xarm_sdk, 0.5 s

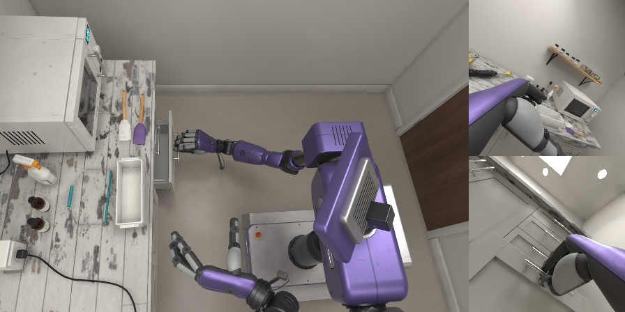R 755 -657 407, 97 0 -26, 26 1 97, 0, tips 26 69 217, 37 93 219, 7 93 219, -22 97 213, -49 92 191. L 632 -11 1186, 21 -92 -32, -98 -20 -5, 168, tips 26 18 216, 37 -182 218, 7 -183 219, -22 -184 213, -49 -181 180. Camera 669 168 2274, -13 -38 -92, -99 8 11
right.set_servo_cartesian([754.9, -657.0, 406.6, 105.0, 0.4, 89.9])
right.set_gripper_position(0)
right.move_thumb(26.1, 68.8, 216.8)
right.move_index(36.6, 93.1, 219.5)
right.move_middle(6.5, 93.5, 218.7)
right.move_ring(-22.2, 96.7, 213.3)
right.move_little(-48.5, 92.2, 191.2)
left.set_servo_cartesian([631.8, -10.7, 1185.8, -171.7, -71.0, -86.1])
left.set_gripper_position(850)
left.move_thumb(26.2, 18.5, 216.2)
left.move_index(36.9, -182.3, 218.3)
left.move_middle(7.0, -182.9, 219.3)
left.move_ring(-21.9, -183.9, 212.8)
left.move_little(-49.1, -180.8, 180.0)

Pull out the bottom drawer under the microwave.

right.set_servo_cartesian([628.8, -656.4, 407.1, 104.4, -0.1, 89.7])
right.move_thumb(29.3, 95.4, 207.0)
right.move_index(35.0, 77.3, 213.4)
right.move_middle(7.1, 87.0, 215.6)
right.move_ring(-21.2, 91.0, 211.5)
right.move_little(-48.4, 93.0, 191.2)
left.set_servo_cartesian([631.6, -10.4, 1185.9, -171.5, -71.0, -86.1])
